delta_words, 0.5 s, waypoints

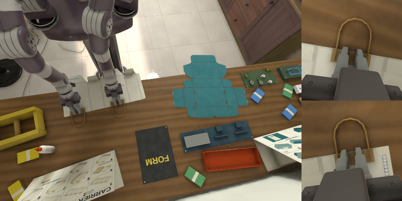R -372 886 221, 13 85 -50, -96 0 -26, 18. L -139 886 282, 14 86 -49, -96 0 -26, 18. Base. Camera 907, 7 94 32, 100 -8 0

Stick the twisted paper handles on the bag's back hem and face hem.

R left 4 up 46 near 3 tipaway 1 open 32 L right 14 up 34 away 1 tipaway 1 close 12 B500500500
